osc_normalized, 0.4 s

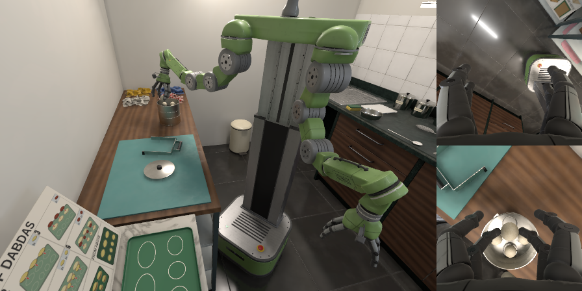R 70 -769 210, 34 2 -94, 5 -100 -1, 86, tips 18 -51 146, 18 51 147, -18 25 147, -18 -24 147. L 343 453 84, 0 0 -100, 0 -100 0, 126, tips 18 74 147, 18 -74 147, -18 -74 147, -18 74 147. Base. Camera 927 346 708, -68 -50 -54, -61 79 3

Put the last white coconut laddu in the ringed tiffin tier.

[-0.008, -0.006, -0.041, -0.007, 0.001, -0.013, -0.37, 0.000, 0.000, 0.000, 0.000, 0.000, 0.000, 0.000, 0.000, 0.000, 0.000, 0.000, 0.000, 0.000, 0.000, 0.000, 0.000, 0.000, 0.000, -1.00, 0.000, 0.000, 0.000, 0.000, 0.000, 0.000, 0.000, 0.000, 0.000, 0.000, 0.000, 0.000, 0.000, 0.000, 0.000]
